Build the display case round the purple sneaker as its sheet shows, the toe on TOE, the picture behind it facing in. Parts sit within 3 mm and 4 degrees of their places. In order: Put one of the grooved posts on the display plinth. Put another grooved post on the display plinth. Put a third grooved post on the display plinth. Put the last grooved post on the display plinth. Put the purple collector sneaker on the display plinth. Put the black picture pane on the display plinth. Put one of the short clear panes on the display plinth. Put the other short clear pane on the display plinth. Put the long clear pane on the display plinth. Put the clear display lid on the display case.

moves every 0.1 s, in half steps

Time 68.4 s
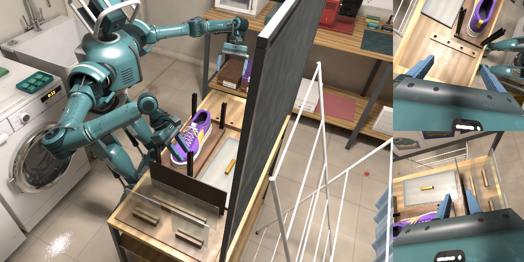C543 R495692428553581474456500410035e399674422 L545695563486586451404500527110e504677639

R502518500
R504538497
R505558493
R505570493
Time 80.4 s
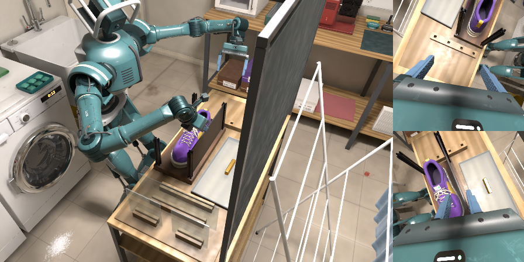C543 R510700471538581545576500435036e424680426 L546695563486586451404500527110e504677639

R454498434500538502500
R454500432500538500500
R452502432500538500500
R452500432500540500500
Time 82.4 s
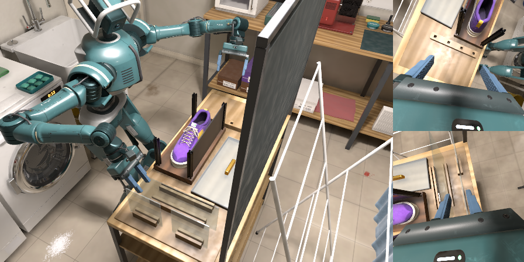C543 R463707404552582474455500411036e362669433 L545695563486586451404500527110e504677639

R503574477e504502497
R508576487e507508495
R511564494
R510548497
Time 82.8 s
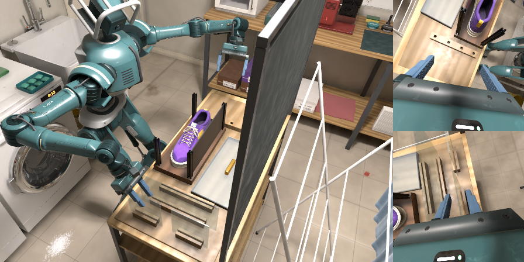C543 R465722401551582474455500411036e363670432 L546695563486586451404500527110e504677639

R506526499
R502512500
hold
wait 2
R500500500500500500464
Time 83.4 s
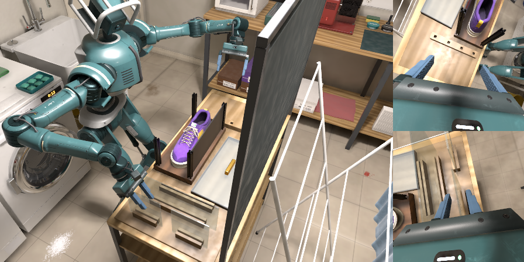C543 R465724401551582474455500411036e365670432 L546695563486586451404500527110e504677639

hold
hold
hold
hold
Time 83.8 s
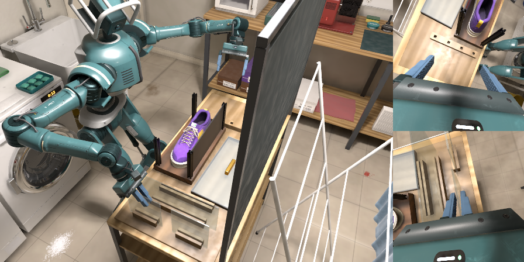C543 R465724401551582474455500411007e365670432 L545695563486586451404500527110e504677639

hold
hold
hold
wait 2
R500478500
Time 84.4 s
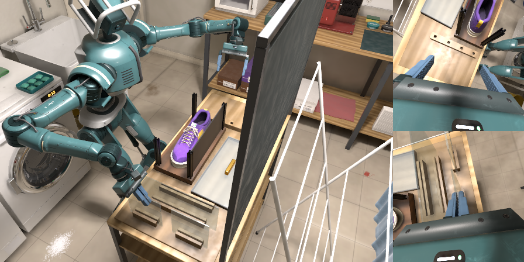C543 R465724401551582474455500411003e365670432 L545695563486586451404500527110e504677639

R500454500
R500430500
R500416500
R500402500
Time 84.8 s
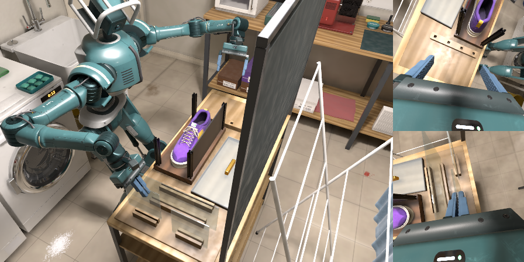C543 R465709401551582474455500411003e364670432 L546695563486586451404500527110e504677639

R502394500
R502390498
R502390500
R502390502
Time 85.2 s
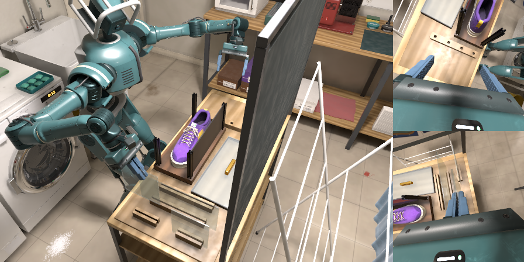C543 R465686402552582475455501411003e368671430 L545695563486586451404500527110e504677639

R505392507498500500500
R514404528
R526420553e581504476
R537448575e576500483
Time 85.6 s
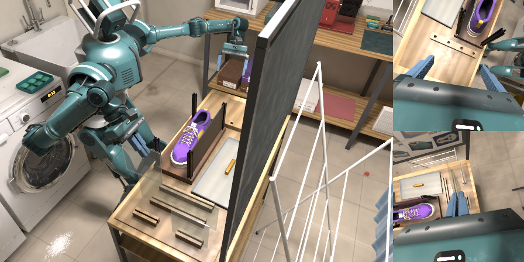C543 R468667409551582475456500410003e383673425 L546695563486586451404500527110e504677639

R544474593e569498490
R545494599e568498492
R545498600e572498493
R545500600e581494498
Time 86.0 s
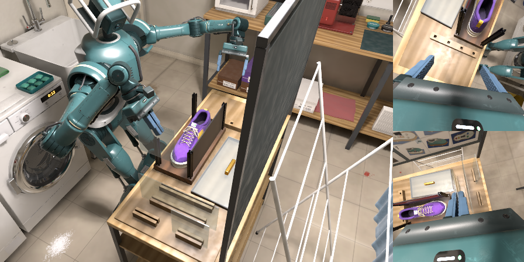C543 R478665430551582474455500411003e398672423 L546695563486586451404500527110e504677639

R545502600e585488504
R545504597e576480507
R539506589e562468511
R530510566e538472509
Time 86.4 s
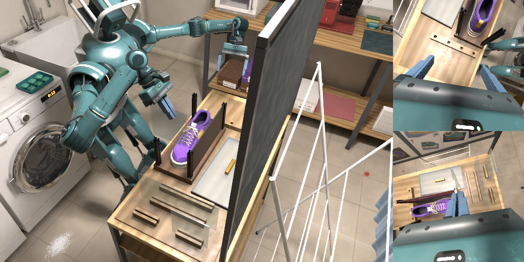C543 R486666449551582474455500411003e413668424 L546695563486586451404500527110e504677639

R518516542e517482506
R509516519e502492502
R501510506e496496501
R500506500
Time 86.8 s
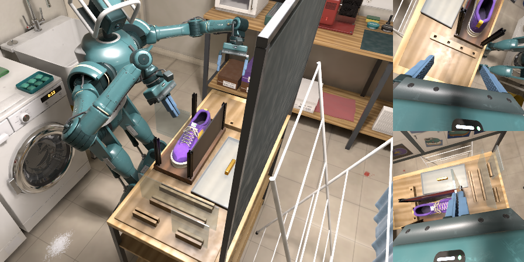C543 R488669453551582475455500410003e415666424 L546695563486586451404500527110e504677639

R500506500
R500506500
R500504500
R500504500
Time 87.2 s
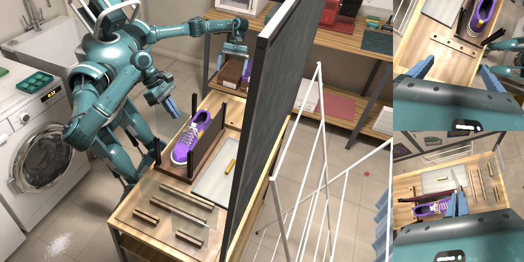C543 R488670453551582475455500410003e415666424 L546695563486586451404500527110e504677639

R500504500
hold
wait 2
R500502500
R498506502
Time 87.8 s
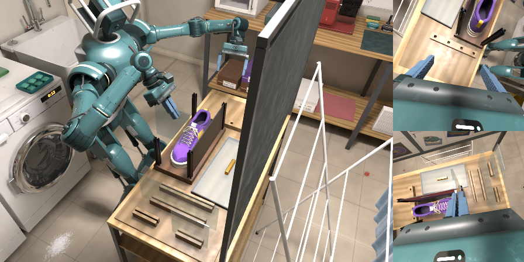C543 R488671453551582475455500410003e414667424 L546695563486586451404500527110e504677639

R498510502
R498512502
R500512500
R500512500
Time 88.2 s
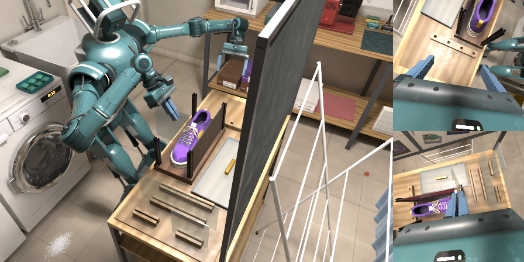C543 R488673453551582475455500410003e413667424 L546695563486586451404500527110e504677639

R500512500
R500512500
R500512500
R498512500
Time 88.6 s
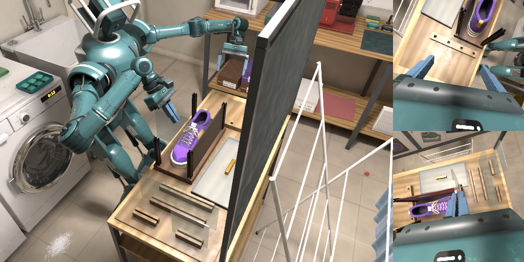C543 R488676453551582475455500410003e412668424 L546695563486586451404500527110e504677639

R498510500
R500510500
R500512502
R500512500
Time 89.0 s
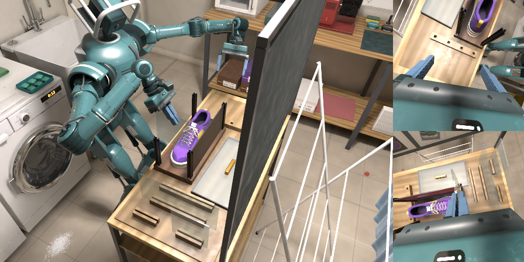C543 R488678453551582475455500410003e411669423 L546695563486586451404500527110e504677639

R500510500
R500510500
R500512500
R500512500
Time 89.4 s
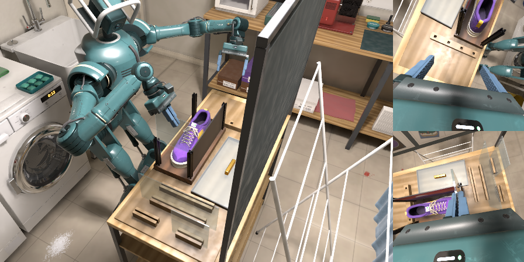C543 R488681453551582474455500411003e411670423 L546695563486586451404500527110e504677639

hold
hold
hold
R498520500
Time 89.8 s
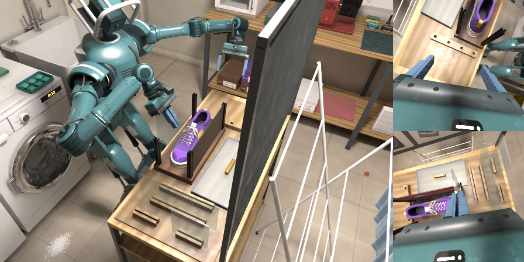C543 R488682453551582474455500411003e410670423 L546695563486586451404500527110e504677639

R498544500
R500566500502502500500
R500574500
R500576500500500500500
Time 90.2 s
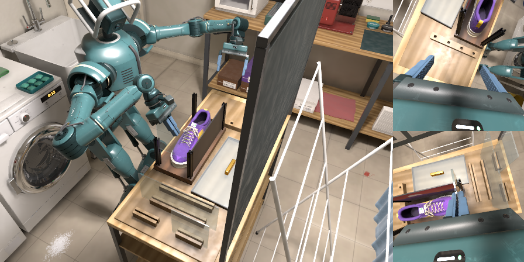C543 R488694453551582474454500411003e406674423 L546695563486586451404500527110e504677639

R498576500
R498576500
R500572500
R500554500
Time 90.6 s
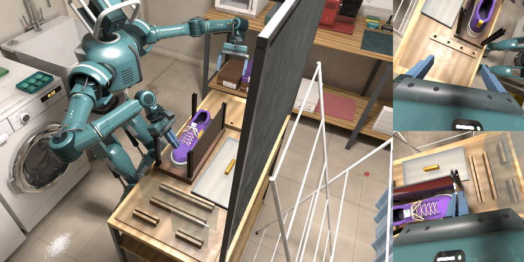C543 R488708453551582474455500411003e402678422 L546695563486586451404500527110e504677639

R498536500
R498524500
R500520500
R500512500
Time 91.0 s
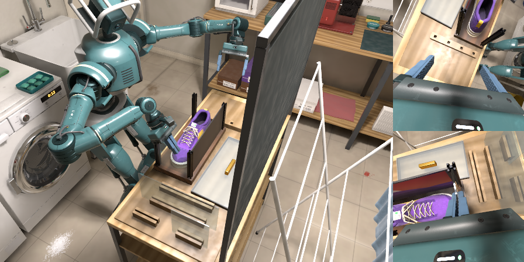C543 R488716453551582474455500411003e401679422 L545695563486586451404500527110e504677639

hold
hold
R500502500500500500515
hold
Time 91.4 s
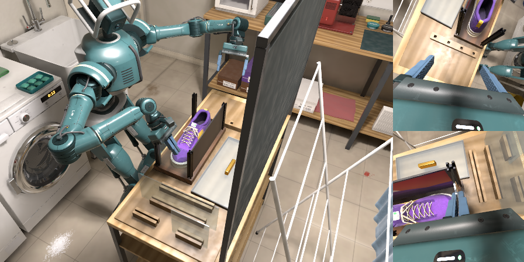C543 R488717453551582474454500411008e401679422 L546695563486586451404500527110e504677639

hold
hold
hold
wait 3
R498478502500500500518
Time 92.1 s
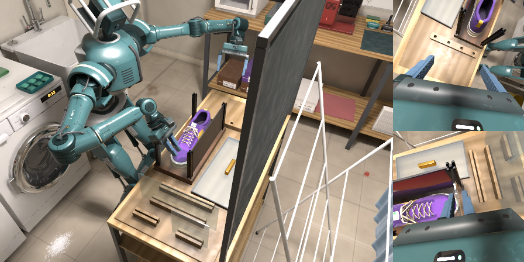C543 R488717453551582474454500411019e401679422 L546695563486586451404500527110e504677639

R496454503
R493426497
R494414485e500476498
R501420455e486478502
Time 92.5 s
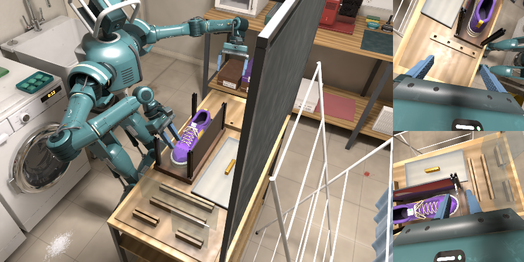C543 R487701451551582474455500411036e401676422 L546695563486586451404500527110e504677639

R512440428
R518468404500500498500
R521488396
R520498392
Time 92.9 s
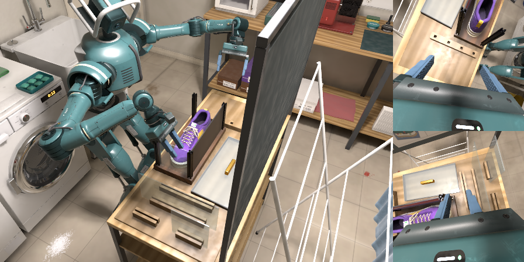C543 R491695431552582475455501411036e396675423 L545695563486586451404500527110e504677639

R523500394498500498500
R523502394
R522502392498500498500
R522500392
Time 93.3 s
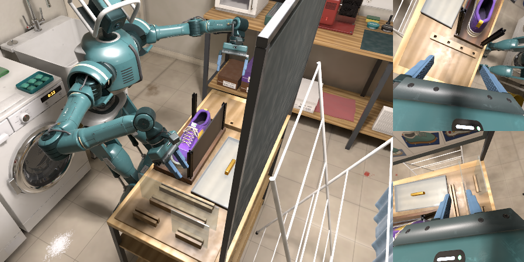C543 R495695409553581474455500411036e395675423 L545695563486586451404500527110e504677639

R523502394497500496500
R525510397
R524522403
R523540424e528504498
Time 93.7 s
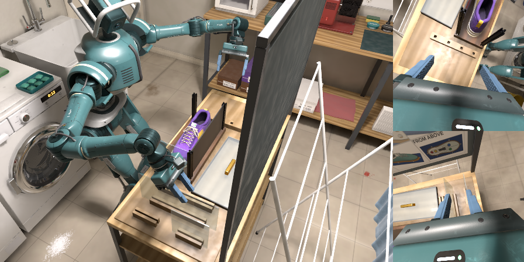C543 R500698388554580474455501411036e401676422 L546695563486586451404500527110e504676639

R518556447e518506499
R516566469e510510501
R516572484
R515576492
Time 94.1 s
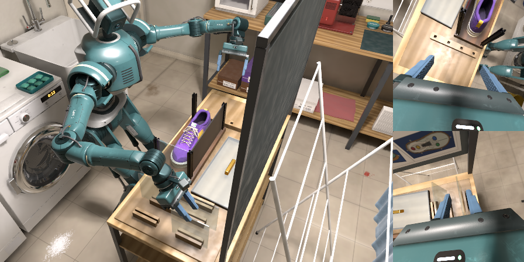C543 R503711382554580473455500411036e404678423 L545695563486586451404500527110e504677639

R511576494
R508564497
R506546497
R504526499
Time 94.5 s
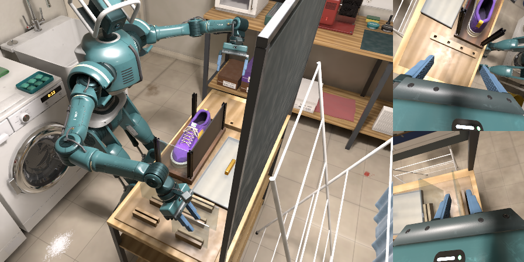C543 R505722381554580473455500411036e405681423 L546695563486586451404500527110e504677639

R502512500
hold
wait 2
R500500500500500500464
hold
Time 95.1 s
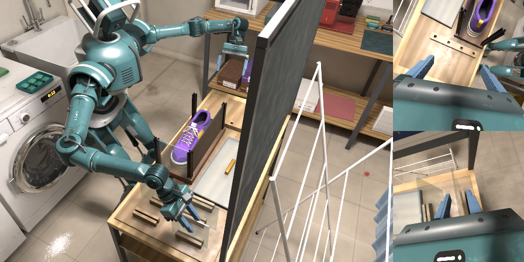C543 R505724381554580473455500411036e406682423 L546695563486586451404500527110e504677639

hold
hold
hold
hold
